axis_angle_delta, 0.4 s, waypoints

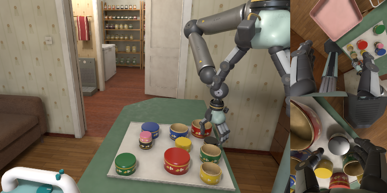R 194 -348 65, 0 -1 -100, -1 100 -1, 81, tips 0 -50 145, 23 48 146, 0 49 147, -23 49 146. L 554 -85 441, 0 0 -100, 0 -100 0, 126, tips 0 76 145, 23 -74 147, 0 -74 147, -23 -74 147. Base. Camera 932 54 564, -59 -73 -36, -78 63 0

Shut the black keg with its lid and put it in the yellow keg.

right position: 0.0 -0.1 -2.3; rotation: 0.38 0.59 0.72 0.1; gripper: 7.1; thumb: 0.0 0.5 0.0; index: 0.0 -0.5 0.0; middle: 0.0 -0.5 -0.1; ring: 0.0 -0.6 0.0
left position: 0.0 0.0 0.0; rotation: -0.76 -0.65 -0.01 0.1
base: 0.0 0.0 0.0
